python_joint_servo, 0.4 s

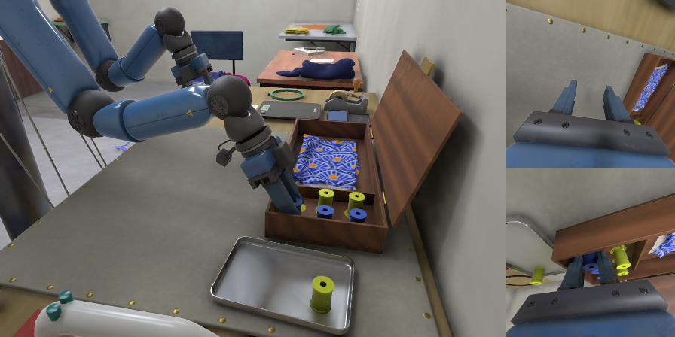R joints 31 29 79 1 -77 -1, 629 -544 49, 46 -26 -85, 49 87 0, 28. L joints -40 23 106 -7 -107 -75, 499 -105 113, 36 -14 -92, 86 -34 39, 50. Torso joints 635. Base. Camera 477 -1044 411, 14 87 -48, 99 -16 -1
right.servo_j([0.544, 0.511, 1.387, 0.017, -1.344, -0.025])
right.gripper.move(0.028)
left.servo_j([-0.706, 0.396, 1.847, -0.129, -1.864, -1.304])
left.gripper.move(0.050)
torso.move(0.635)
base.move(0.000, 0.000, 0.000)

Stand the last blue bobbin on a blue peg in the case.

right.servo_j([0.546, 0.502, 1.366, 0.024, -1.310, -0.025])
right.gripper.move(0.040)
base.move(0.000, 0.000, 0.001)
